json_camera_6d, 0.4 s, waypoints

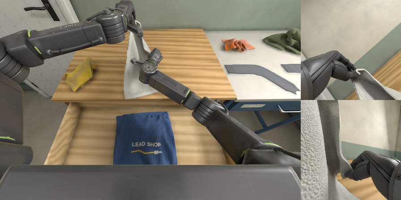R 6 -255 654, -17 -33 93, 63 -76 -16, 0, tips 14 30 106, 19 42 105, 2 40 106, -11 38 102, -24 39 92. L -74 -341 490, 10 -21 97, -10 97 22, 2, tips 14 -29 106, 18 -45 106, 3 -44 106, -11 -39 103, -23 -40 92. Base. Head 0 57. Camera 637, 0 -54 -84
{"right": {"position": [0.006, -0.255, 0.654], "rotation": [-0.759, -0.553, -0.343, 0.627, -0.763, -0.157], "gripper": 0.000, "thumb": [0.014, 0.030, 0.106], "index": [0.019, 0.042, 0.105], "middle": [0.002, 0.040, 0.106], "ring": [-0.011, 0.038, 0.102], "little": [-0.024, 0.039, 0.092]}, "left": {"position": [-0.074, -0.341, 0.490], "rotation": [0.990, 0.119, -0.076, -0.099, 0.970, 0.221], "gripper": 0.002, "thumb": [0.014, -0.029, 0.106], "index": [0.018, -0.045, 0.106], "middle": [0.003, -0.044, 0.106], "ring": [-0.011, -0.039, 0.103], "little": [-0.023, -0.040, 0.092]}, "base": [0.000, 0.000, 0.000], "head": [0.000, 1.001]}

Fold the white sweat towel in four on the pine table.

{"right": {"position": [0.042, -0.263, 0.621], "rotation": [-0.924, -0.252, -0.288, 0.315, -0.928, -0.198], "gripper": 0.000, "thumb": [0.014, 0.046, 0.100], "index": [0.017, 0.034, 0.102], "middle": [0.003, 0.035, 0.104], "ring": [-0.011, 0.039, 0.102], "little": [-0.023, 0.040, 0.092]}, "left": {"position": [-0.084, -0.337, 0.496], "rotation": [0.990, 0.120, -0.075, -0.101, 0.970, 0.221], "gripper": 0.000, "thumb": [0.014, -0.045, 0.100], "index": [0.017, -0.036, 0.103], "middle": [0.004, -0.039, 0.103], "ring": [-0.011, -0.039, 0.103], "little": [-0.023, -0.040, 0.092]}, "base": [0.000, 0.000, 0.000], "head": [0.000, 1.000]}
